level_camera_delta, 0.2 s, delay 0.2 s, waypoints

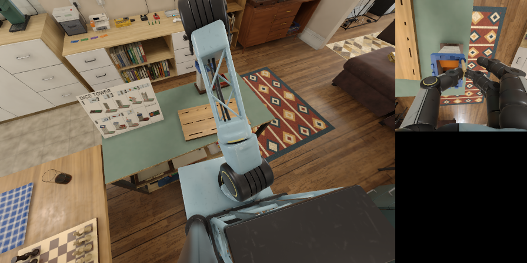R 6 563 927, -1 100 7, -38 -7 92, 0, tips 0 -5 173, 30 43 178, 0 14 174, -30 43 178. Camera 844, 0 87 49, 100 0 0

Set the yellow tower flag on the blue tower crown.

R500501500500500501517t500484503i500500500m500507498r500500500
